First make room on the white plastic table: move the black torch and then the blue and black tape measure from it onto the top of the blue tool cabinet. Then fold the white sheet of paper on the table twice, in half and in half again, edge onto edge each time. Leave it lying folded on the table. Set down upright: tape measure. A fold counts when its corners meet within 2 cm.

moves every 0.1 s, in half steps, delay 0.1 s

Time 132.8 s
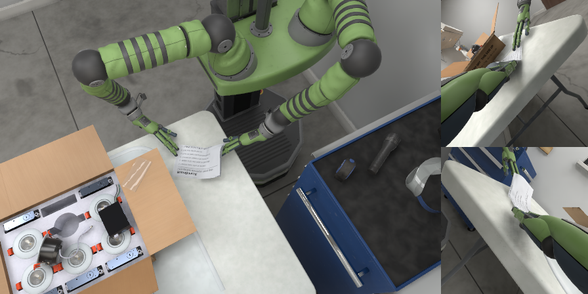C565 R429837407512596473577474442031t563622584i527662612m504674618e406702403 L523826389490596474596516523031t563378585i527338612m504326619e595691402

R513506505m500494507 L499506502
R519506506505502509500i502495506 L499510502
R524506505505502509500 L499508502
R526506504505504509500 L499508502
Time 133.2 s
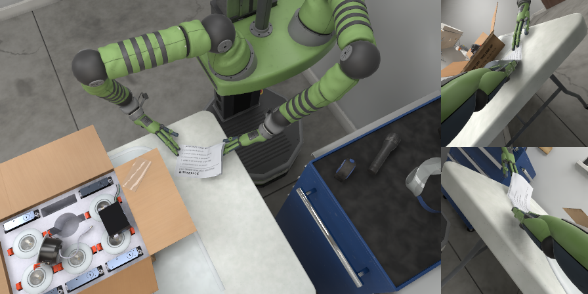C565 R431837408512596473576474441031t563622584i527662612m504674619e405702404 L523828389490596474596516523031t563378585i527338612m504326619e594692402

R529506503 L497504503
R533506505506504507500m501494506
R535506505 L497496503
R535506505505504509500 L498490504
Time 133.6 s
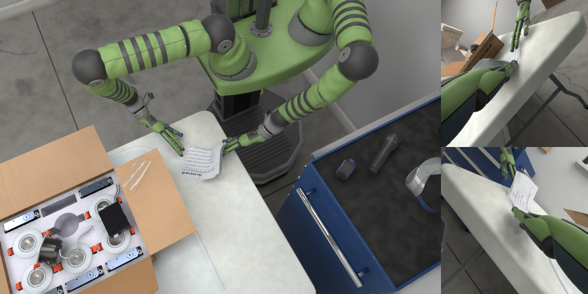C565 R436837408512595473575473439030t563622584i527662613m504673620e405702404 L523829389490596474596516523031t563378585i527338612m504326619e594693402

R535506503505504509500e500498500 L496486505
R533506505i503496505m502495505 L496486505
R533506505506502507500
R531506504506502507500i503496504m502496505 L497496501
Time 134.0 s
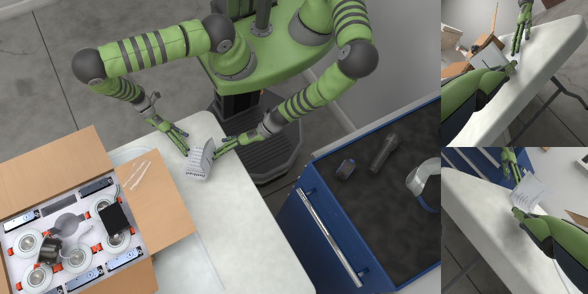C565 R442837409511595472573473437031t563622584i527662613m504673619e405703405 L522827389490596474596516523031t563378585i527338612m504326619e593691402

R529506503506504507500i502496503 L496500498
R524506503i502496504 L496502498
R522506505505502509500 L496504498
R520504504 L498504499
